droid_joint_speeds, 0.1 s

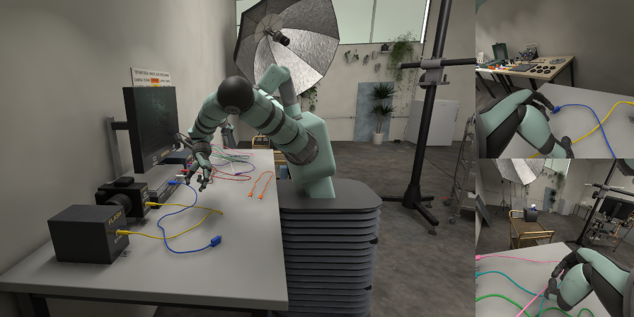R joints 145 83 -130 118 -140 144 -35, 443 -408 141, 29 -40 -87, -82 -58 0, 0, tips 14 32 90, 15 48 92, 5 36 62. L joints 144 72 -128 124 -130 136 -17, 439 347 130, 37 43 -83, 76 -65 0, 36, tips 13 -7 95, 13 -74 99, 5 -37 62. Torso joints 131. Base. Camera 230 1060 423, 10 -96 -27, -100 -9 -2

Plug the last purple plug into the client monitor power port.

[0.00, 0.00, 0.00, 0.01, 0.00, 0.00, 0.00, 1.00, 0.000, 0.000, 0.000, 0.000, 0.000, 0.000, 0.000, 0.000, 0.000, -0.30, -0.78, 0.47, 0.16, 0.09, 0.03, 0.67, 0.73, 0.012, -0.041, 0.002, 0.011, 0.035, 0.005, 0.000, 0.000, 0.000, 0.000, 0.000, 0.000, 0.00]
